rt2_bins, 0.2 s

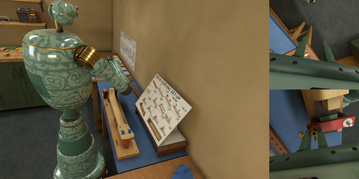R 376 -123 996, 0 0 -100, -81 59 -1, 17. L 299 307 1077, 0 0 -100, -21 98 0, 37. Base. Camera -469 -875 1656, 72 47 -51, 58 -81 8

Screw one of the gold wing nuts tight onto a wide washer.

0 128 128 125 128 128 128 255 128 128 128 128 128 128 168 128 128 128
